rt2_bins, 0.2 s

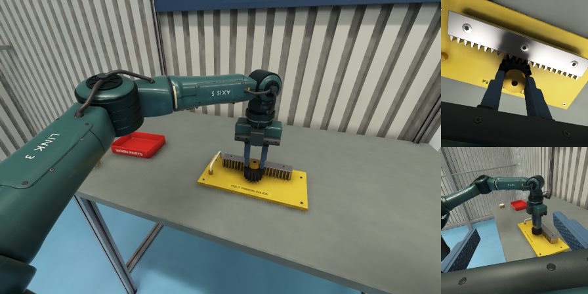R 367 -228 295, 28 96 -7, 96 -27 10, 110. L 552 79 72, 0 0 -100, 8 -100 0, 31. Base. Camera 114 29 382, 81 28 -52, 32 -95 0

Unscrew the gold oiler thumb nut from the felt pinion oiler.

0 128 128 128 128 128 128 0 129 128 128 127 129 213 205 128 128 128
